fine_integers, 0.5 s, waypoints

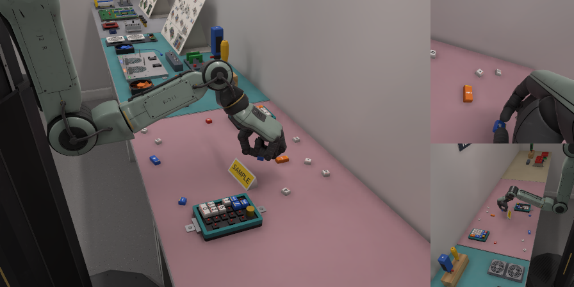R 500 167 53, -1 1 -100, 99 -14 -1, 3, tips 22 39 129, 24 70 131, 8 52 78, -13 50 70. Base. Camera 487 -620 603, -12 83 -54, 99 14 0
50000,16657,5346,-23631,-20447,4,321,2203,3886,12902,2448,6995,13086,810,5240,7769,-1336,4955,6974,0,0,0

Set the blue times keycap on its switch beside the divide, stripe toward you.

46736,3055,5072,-28861,-10287,474,0,2280,4539,12628,2543,6440,12838,809,5289,7652,-1336,5112,6809,-21,0,0
